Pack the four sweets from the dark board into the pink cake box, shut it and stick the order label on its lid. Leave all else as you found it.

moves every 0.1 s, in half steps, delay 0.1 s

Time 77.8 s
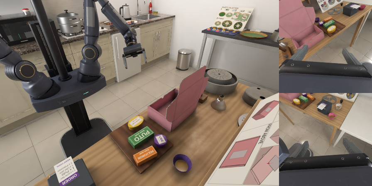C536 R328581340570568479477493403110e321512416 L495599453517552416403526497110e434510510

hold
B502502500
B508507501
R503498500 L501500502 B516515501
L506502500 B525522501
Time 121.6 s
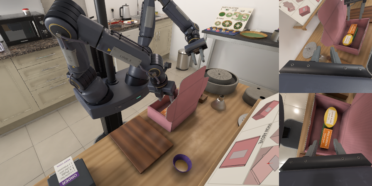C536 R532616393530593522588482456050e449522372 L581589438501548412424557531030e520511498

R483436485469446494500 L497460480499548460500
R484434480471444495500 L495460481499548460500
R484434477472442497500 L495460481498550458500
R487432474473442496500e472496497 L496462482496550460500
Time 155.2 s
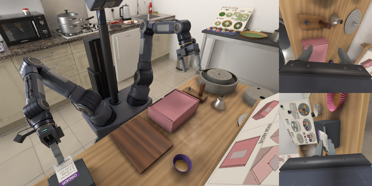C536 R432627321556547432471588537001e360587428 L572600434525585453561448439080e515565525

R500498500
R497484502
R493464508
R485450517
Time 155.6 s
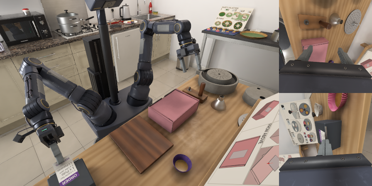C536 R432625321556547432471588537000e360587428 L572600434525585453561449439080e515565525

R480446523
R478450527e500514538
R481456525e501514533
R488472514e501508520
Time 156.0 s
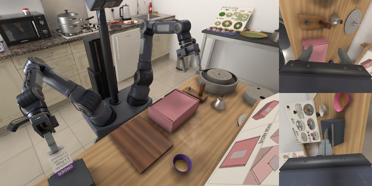C536 R428615326556547432471588537000e361590435 L572600434525585453561448439080e515565525

hold
R500500500
hold
hold
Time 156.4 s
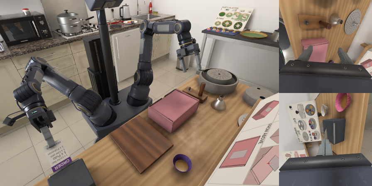C536 R427611327556547432471588537000e361591438 L572600434525585453561448439080e515565525

hold
R528490506500494500500
R560480514501490502500
R593474523502484503500
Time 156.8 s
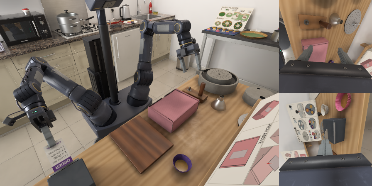C536 R429610328557547433470588536000e361590437 L572600434525585453561448439080e515565525

R615470529505482503500
R627470534505480503500
R631472539507480505500
R626478546507484505500
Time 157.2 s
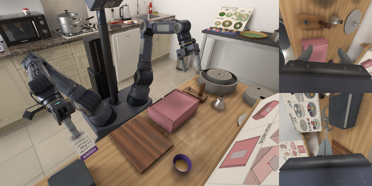C536 R455604335564551443462586535000e368578426 L572600434525585453561448439080e515565525

R627480550505486503500
R623484555504488505500
R620488561505490506500
R615492567505492506500
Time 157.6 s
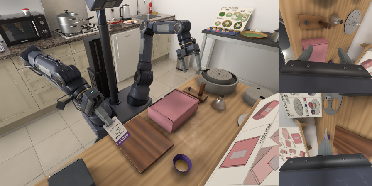C536 R479601344566556451456583535000e377569420 L572600434525585453561448439080e515565525

R611496573504496505500
R605500580504500505500
R602502587502502503500
R593508592501506502500
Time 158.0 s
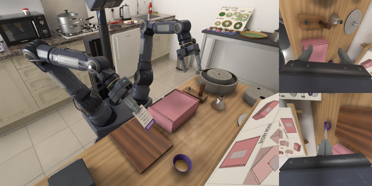C536 R503600359565561454451579536000e391560411 L572600434525585453561448439080e515565525

R586514595501510502500
R581518602500512497500
R578524604499514496500 L500500500
R571534605496516495500
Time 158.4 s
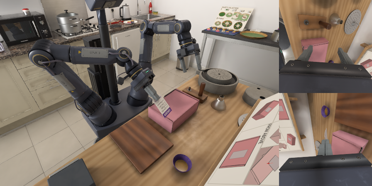C536 R522603379561562451452578540000e410556393 L572600434525585453561448439080e515565525

R563546598495516494500
R549558584495514494500
R536568561496512495500
R516562530
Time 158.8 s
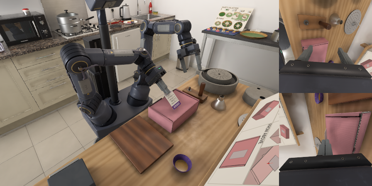C536 R536613400557558442460581542000e444558386 L572600434525585453561449439080e515565525

R503554510
R497540500
R497534500
R497518500
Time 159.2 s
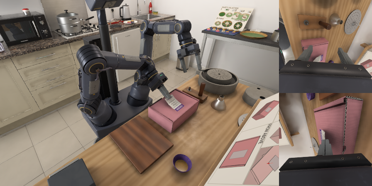C536 R539624404556557440462582542000e455560388 L572600434525585453561449439080e515565525

hold
hold
hold
hold
R496498501
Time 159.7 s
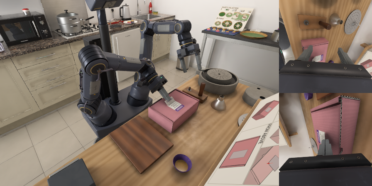C536 R539627404556557440461582542000e456561388 L572600434525585453561449439080e515565525

R494498499
hold
hold
hold
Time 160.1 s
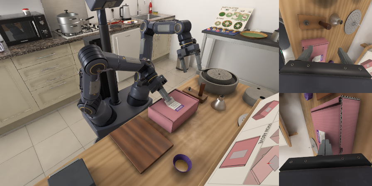C536 R538627404556557440461582542000e456560388 L572600434525585453561449439080e515565525

R497498500500500500514
R497500500500500500509
hold
hold
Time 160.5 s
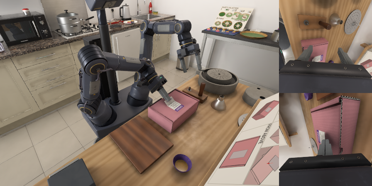C536 R538627404556557440461582542004e456560388 L572600434525585453561449439080e515565525

R495498504
R482488516
R476470524501500502500
R486444511509500508500
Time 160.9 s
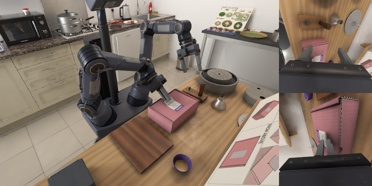C536 R537626405556558440461582542009e455560389 L572600434525585453561449439080e515565525

R510434487518500516500
R536462459523500523500
R554504439526500526500
R559536436527500524500
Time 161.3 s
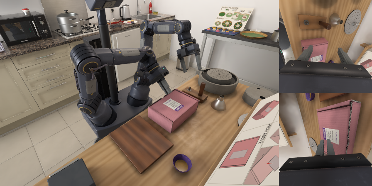C536 R539615403549569447453572551009e450559386 L572600434525585453561448439080e515565525

R550548445525500521500
R529552466514500512500e536530469
R510546487
R499528498500500500500
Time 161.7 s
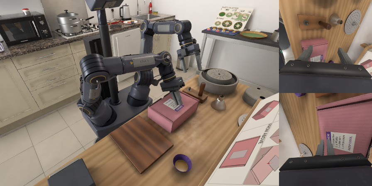C536 R549625392537584460443554562009e459566378 L572600434525585453561449439080e515565525

R496508501
R494496502
R491484507
R476484521
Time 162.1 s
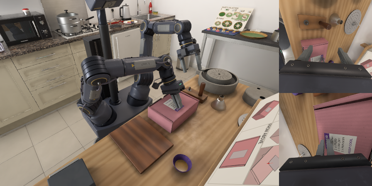C536 R550627392537584460443555562008e460567378 L572600434525585453561449439080e515565525

R466492535
R473510527
R486522511
R496516501
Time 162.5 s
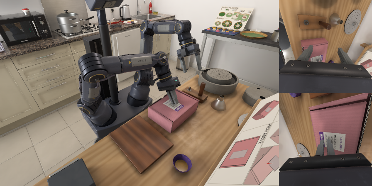C536 R545626397537584460443555561009e457565380 L572600434525585453561449439080e515565525

hold
R496494501
R492484506
R479482522
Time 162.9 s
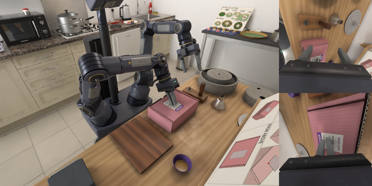C536 R544627397537584460443555562009e457565380 L572600434525585453561449439080e515565525

R466492535
R473510527
R487522510
R496518501
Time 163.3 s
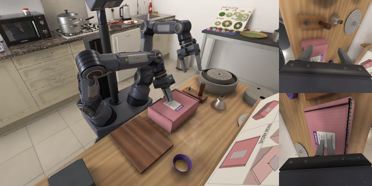C536 R540626403537584460443555561009e455563382 L572600434525585453561449439080e515565525

hold
hold
R495480497500500500540e493500495
R485452491502500499540e477494493
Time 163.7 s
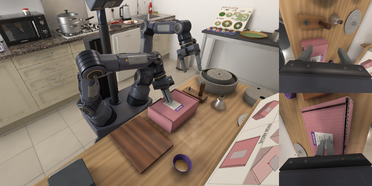C536 R539628403537584460443555561007e455563382 L572600434525585453561449439080e515565525

R460434468502502499540e435484493
R431430448503502498540e397478495
R411438433503504498540
R404452428504504499540
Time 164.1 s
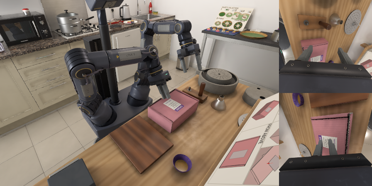C536 R532616397538584461444555563025e442560380 L572600434524585453561449439080e515565525

R401466423503504500540
R401474423503504500500
R399478424503506500500
R398480423503506500500
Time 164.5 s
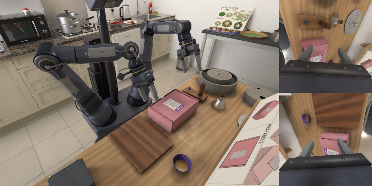C536 R511608380537584462447553566080e412557391 L572600434524585453561449439080e515565525

R397482421504504499500
R401482423504502499500
R398484420503502498500
R401484423505502496500
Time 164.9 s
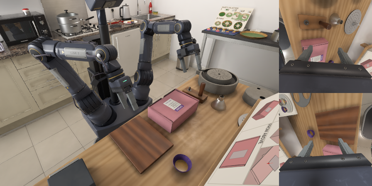C536 R489604364537585463449552569080e395558415 L572600434524585453561449439080e515565525

R402486425505500496500
R408486430505498496500
R426490442503500495500
R446494458
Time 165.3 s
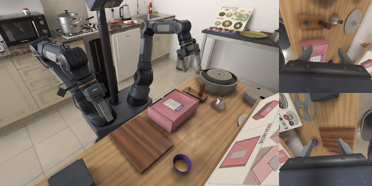C536 R466600347541585467452551571080e390561424 L572600434525585453561449439080e515565525

R471496477500500500500
R491498492
hold
hold
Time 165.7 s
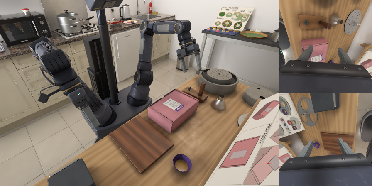C536 R461600342542585467452551571080e390561423 L572600434525585453561449439080e515565525

hold
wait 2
R501500502
hold
hold
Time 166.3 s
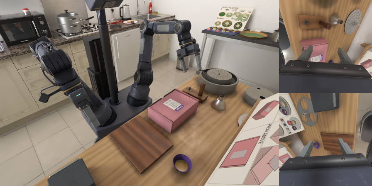C536 R461600343542585467452551571080e390561423 L572600434525585453561449439080e515565525

R500500500
hold
hold
hold
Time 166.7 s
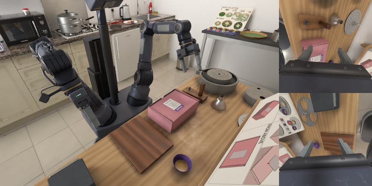C536 R461600342542585467452551571080e390561423 L572600434525585453561449439080e515565525

hold
hold
hold
hold
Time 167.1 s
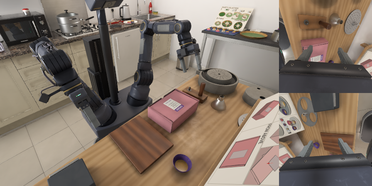C536 R461600342542585467452551571080e390561423 L572600434525585453561449439080e515565525

done
